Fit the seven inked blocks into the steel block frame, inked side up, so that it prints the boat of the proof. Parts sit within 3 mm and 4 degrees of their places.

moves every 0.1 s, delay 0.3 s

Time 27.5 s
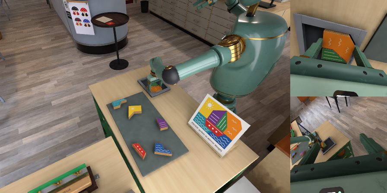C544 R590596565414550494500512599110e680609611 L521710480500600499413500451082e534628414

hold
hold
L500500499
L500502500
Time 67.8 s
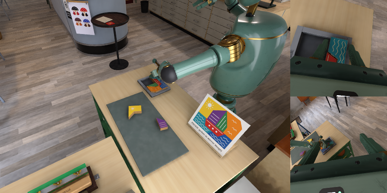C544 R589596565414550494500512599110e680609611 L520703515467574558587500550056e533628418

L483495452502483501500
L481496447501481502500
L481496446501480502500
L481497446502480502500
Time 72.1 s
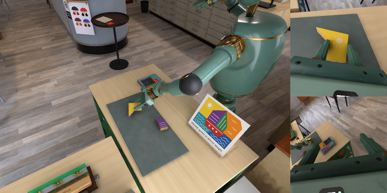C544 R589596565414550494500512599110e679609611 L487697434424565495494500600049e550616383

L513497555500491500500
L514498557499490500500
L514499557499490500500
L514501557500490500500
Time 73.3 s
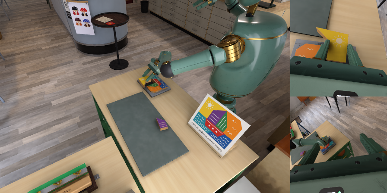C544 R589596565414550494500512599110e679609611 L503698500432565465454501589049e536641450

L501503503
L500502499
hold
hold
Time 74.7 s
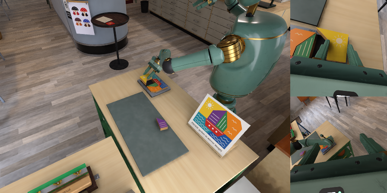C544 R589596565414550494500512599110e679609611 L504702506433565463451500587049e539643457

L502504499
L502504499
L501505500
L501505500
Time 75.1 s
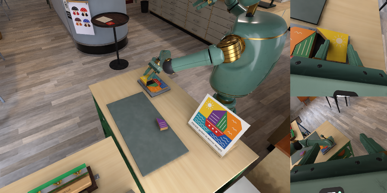C544 R589596565414550494500512599110e679609611 L505704506433565463451500587049e539644458

L500505501
L499505501
L499504500
L499504500
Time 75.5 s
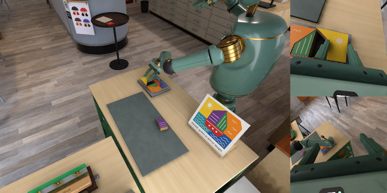C544 R589596565414550494500512599110e679609611 L505706506433565463451500587049e540645458

hold
hold
L499500500
hold
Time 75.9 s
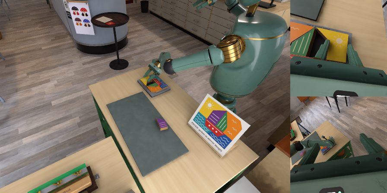C544 R590596565414550494500512599110e679609611 L505708506434565463451500587049e541646459

L500499500
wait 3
L500500500500500500514
L500500500500500500506
hold
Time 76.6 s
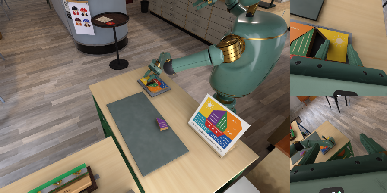C544 R589596565414550494500512599110e679609611 L505708506434565463451500587049e541646459

hold
hold
hold
hold
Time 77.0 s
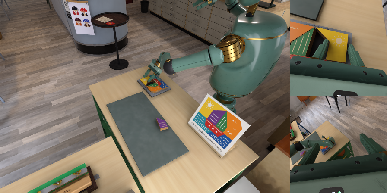C544 R589596565414550494500512599110e679609611 L505708506434565463451500587055e541646459

L500491500
L500481499
L502476495500499500500
L503477488501496499509
L506484473501490498500
L510491459502485497500e489486475
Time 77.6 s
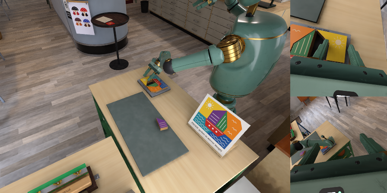C544 R589596565414550494500512599110e679609611 L505703506434565463451500587055e539644457

L512495448503481497500e483471471
L513495442503479496500e484468467
L514497439503478496500
L515498439503478496500
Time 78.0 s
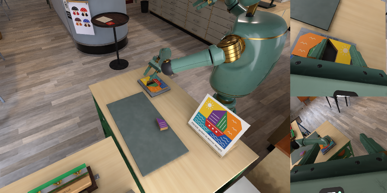C544 R589596565414550494500512599110e680609611 L508697493442568455438499578064e533637446

L515499439503477496500
L515500440504477497500
L515501440504478497500
L515502440504478497500
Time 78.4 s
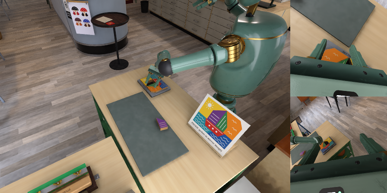C544 R589596565414550494500512599110e679609611 L513695467462573444417499556064e531628427

L514503440505478498500
L514504440505478499500
L515505440504479499500
L514506441504479500500
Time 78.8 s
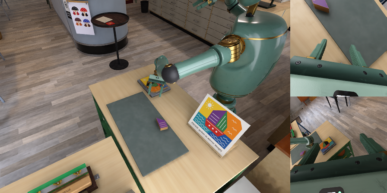C544 R589596565414550494500512599110e680609611 L519696441484578440403500526064e536623405

L513506444505479500500
L512506448505481500500
L509505461503486500500
L506503475502491500500
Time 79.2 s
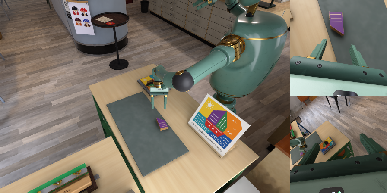C544 R589596565414550494500512599110e679609611 L524698415503582443400500494064e548616385

L503501488
hold
hold
hold
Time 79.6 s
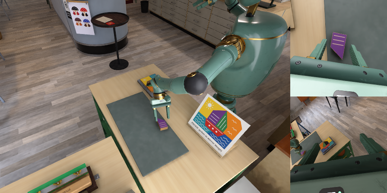C544 R589596565414550494500512599110e679609611 L527700400513585449403500476064e554612379

L501505498
L501510496
L501512496
L500511498500500501500
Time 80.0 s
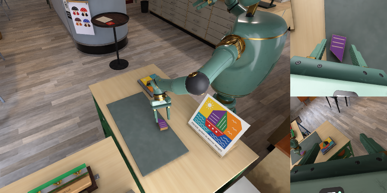C544 R589596565414550494500512599110e679609611 L528701399513585449403500476064e554612379

L500508500
L500505500
hold
hold
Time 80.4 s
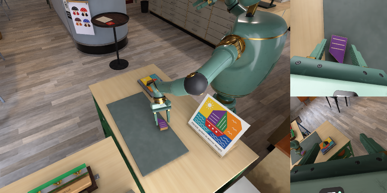C544 R589596565414550494500512599110e679609611 L528706398513585449403500476064e553613380

L500500500500500500478
hold
hold
hold
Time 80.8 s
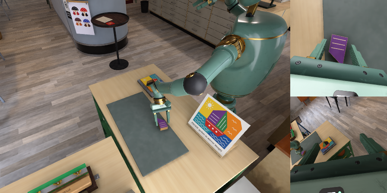C544 R589596565414550494500512599110e679609611 L528706398513585449403500476055e553613380

hold
L501499500500500500495
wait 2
L500492500
L500484500
L500476505500497500500
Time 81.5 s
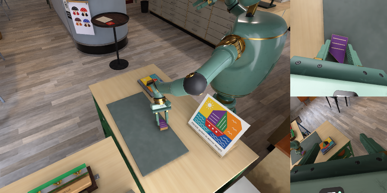C544 R589596565414550494500512599110e679609611 L528706398513585449403500476044e553613380

L499473513500493500500
L496480528500485500500
L493491544500477499500
L491496555500471499500
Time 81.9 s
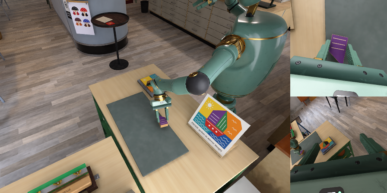C544 R589596565414550494500512599110e679609611 L528697401515585450404499471044e554611378

L491497561500468499500
L491497563500467500500
L491498563500467500500
L491499563501467500500
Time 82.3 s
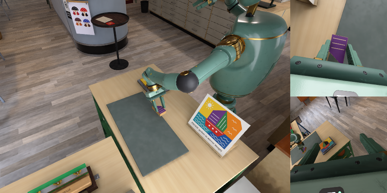C544 R589596565414550494500512599110e679609611 L524694423535585460424500435044e543618391

L491501562501467500500
L491502562501466500500
L491503562501466501500
L491504562500466501500
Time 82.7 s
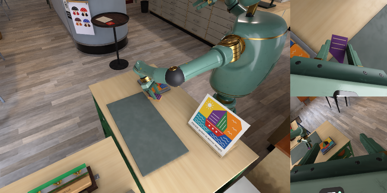C544 R589596565414550494500512599110e679609611 L521694451550584481465499406044e535623407

L490505562501466501500
L490506560501468501500
L491506555501470501500
L493505542501477501500
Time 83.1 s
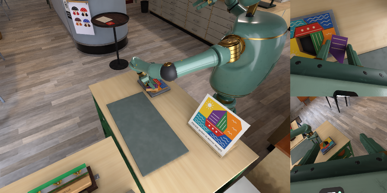C544 R589596565414550494500512599110e679609611 L517696478553585507515499401044e531626421

L496504526501485501500
L498504512500492501500
L499504503
L500503499
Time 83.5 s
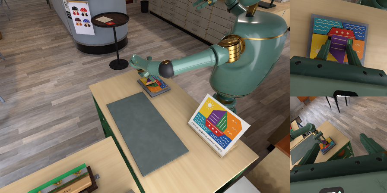C544 R589596565414550494500512599110e679609611 L515698497547585525547499412044e531629429

L500501499
hold
hold
hold
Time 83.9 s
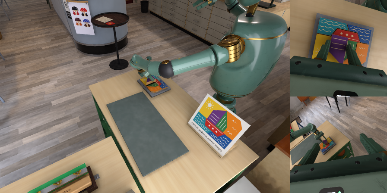C544 R589596565414550494500512599110e679609611 L515700498546585526549499413044e531629429

hold
hold
hold
L501499499
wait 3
L500500499501500502500
L500501498502500505500
L500502498503500506500
